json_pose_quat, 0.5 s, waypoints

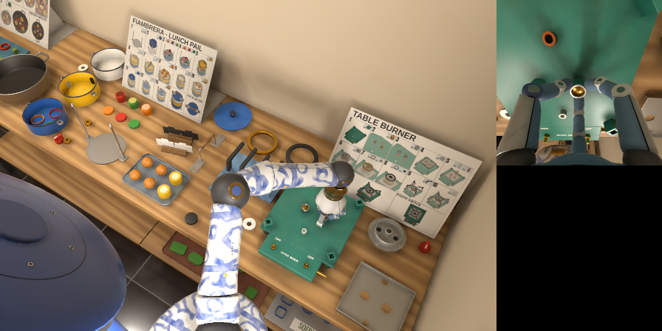R 582 -66 923, 0 1 -100, -53 -85 -1, 23, tips 0 -20 146, 16 8 145, -18 9 145. Base. Camera -85 -157 2079, 50 29 -81, 50 -86 1
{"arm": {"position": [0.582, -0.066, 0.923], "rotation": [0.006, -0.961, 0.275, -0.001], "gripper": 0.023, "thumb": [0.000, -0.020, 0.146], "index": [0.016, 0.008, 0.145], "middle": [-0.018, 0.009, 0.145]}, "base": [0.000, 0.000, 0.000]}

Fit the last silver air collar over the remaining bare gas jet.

{"arm": {"position": [0.581, -0.066, 0.923], "rotation": [0.009, -0.961, 0.275, 0.002], "gripper": 0.025, "thumb": [0.000, -0.021, 0.146], "index": [0.017, 0.009, 0.145], "middle": [-0.019, 0.010, 0.145]}}
